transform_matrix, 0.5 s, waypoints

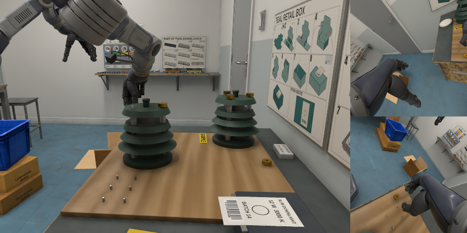R 498 -25 131, -1 -1 -100, 18 98 -1, 34, tips 14 23 124, 24 71 125, 7 71 125, -10 40 66, -21 39 60. L 435 274 289, 0 0 -100, -100 0 0, 96, tips 15 12 123, 21 -106 124, 4 -106 125, -13 -107 122, -28 -104 102. Base. Camera 67 -813 321, 60 76 -25, 79 -62 0
right matrix: -0.984 0.179 -0.007 0.498 0.179 0.984 -0.008 -0.025 0.005 -0.009 -1.000 0.131; gripper: 0.034; thumb: 0.014 0.023 0.124; index: 0.024 0.071 0.125; middle: 0.007 0.071 0.125; ring: -0.010 0.040 0.066; little: -0.021 0.039 0.060
left matrix: 0.000 -1.000 -0.002 0.435 -1.000 0.000 0.001 0.274 -0.001 0.002 -1.000 0.289; gripper: 0.096; thumb: 0.015 0.012 0.123; index: 0.021 -0.106 0.124; middle: 0.004 -0.106 0.125; ring: -0.013 -0.107 0.122; little: -0.028 -0.104 0.102
base: 0.000 0.000 0.000

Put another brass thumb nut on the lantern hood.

right matrix: -0.988 0.156 0.000 0.501 0.156 0.988 -0.005 -0.002 -0.001 -0.005 -1.000 0.053; gripper: 0.033; thumb: 0.015 0.023 0.124; little: -0.021 0.039 0.059
left matrix: 0.000 -1.000 -0.001 0.436 -1.000 0.000 0.000 0.274 0.000 0.001 -1.000 0.289
